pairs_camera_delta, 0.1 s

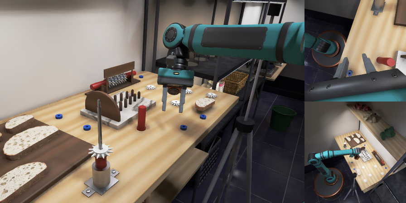R 64 21 744, -10 99 -6, -99 -10 6, 42. Base. Camera 430, 6 -91 -42

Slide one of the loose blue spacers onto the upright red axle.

position x=+36 y=+16 z=+46 rotation rx=+0.4 ry=+0.1 rz=-0.1 | base forward=+0 left=+0 turn_left=+0.0
